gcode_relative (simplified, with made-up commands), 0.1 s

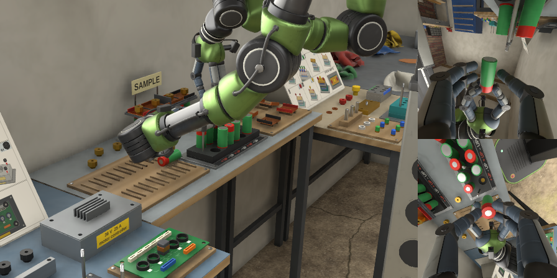R 408 -8 1031, 0 0 -100, -89 46 0, 17, tips 0 -17 144, 12 16 146, -12 17 147. L 410 1 988, -49 -87 0, 87 -49 0, 34, tips 0 26 146, 12 -25 147, -12 -25 146. Base. Camera -150 1258 1463, 37 -85 -37, -91 -41 2

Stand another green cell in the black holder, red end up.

T1 G91 G1 X0.2 Y-5.0 Z0.0 A0.0 B0.0 C0.0 S2.2
T1 M100 (thumb) 0.0 1.1 -0.2
T2 G91 G1 X3.6 Y8.1 Z-0.1 A0.0 B-1.8 C-0.5 S34.3
